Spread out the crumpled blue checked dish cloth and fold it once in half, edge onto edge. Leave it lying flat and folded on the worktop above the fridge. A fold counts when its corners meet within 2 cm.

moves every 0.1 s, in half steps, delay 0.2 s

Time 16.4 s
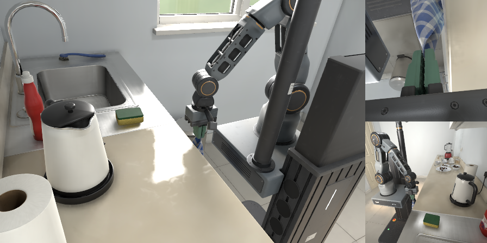C533 R526637446500600500410500456002e581523459

R462500480
R462502480
R460500480
R458500480
R458500480
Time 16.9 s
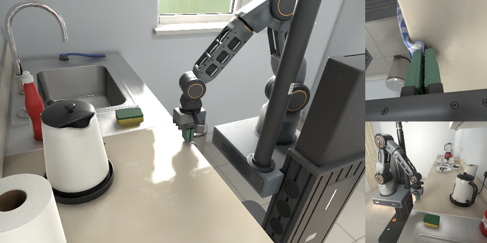C533 R516637442500600500410500456003e573525456

R458500480
R456500478
R456500478
R456502480
R459500482
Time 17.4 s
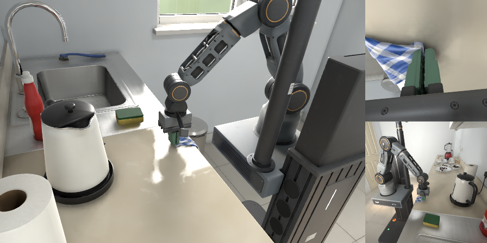C533 R504637436500600500410500456003e565529453

R475500488
hold
R500500500
hold
hold
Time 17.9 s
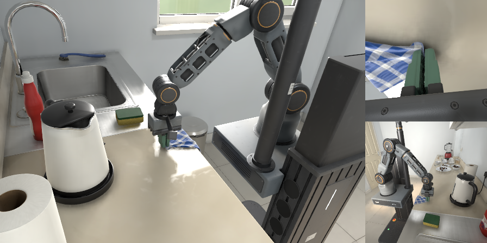C533 R498637433500600500410500456003e559533451

R500500500
hold
hold
hold
hold
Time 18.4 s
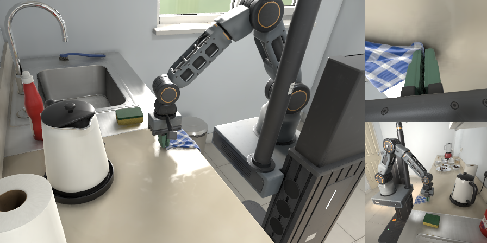C533 R498637433500600500410500456003e559533451

hold
hold
hold
hold
hold
